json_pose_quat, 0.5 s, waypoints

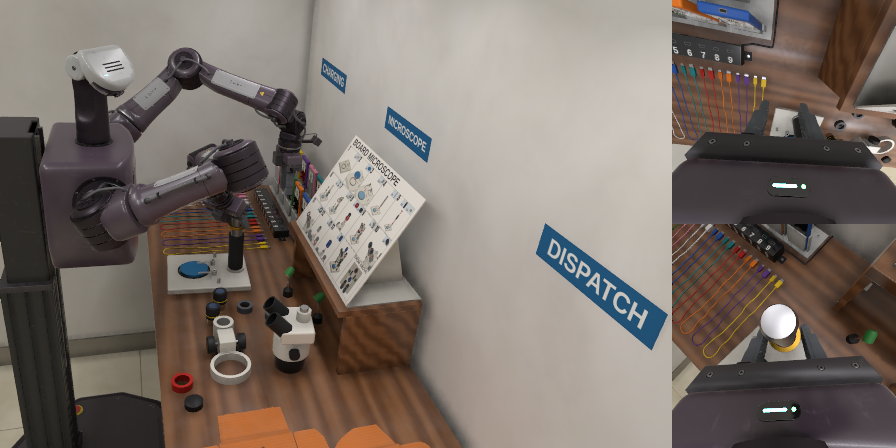R 409 113 181, 42 45 -79, 72 -69 0, 47. L 570 197 244, -1 0 -100, 8 -100 0, 42. Base. Camera 133 -1339 942, 33 83 -45, 94 -31 11
{"right": {"position": [0.409, 0.113, 0.181], "rotation": [0.129, -0.870, -0.370, -0.298], "gripper": 0.047}, "left": {"position": [0.570, 0.197, 0.244], "rotation": [0.001, 0.999, 0.038, -0.003], "gripper": 0.042}, "base": [0.000, 0.000, 0.000]}

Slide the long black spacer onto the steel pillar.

{"right": {"position": [0.409, 0.112, 0.156], "rotation": [0.127, -0.871, -0.368, -0.300], "gripper": 0.032}, "left": {"position": [0.570, 0.198, 0.245], "rotation": [-0.003, 0.999, 0.038, -0.003]}}
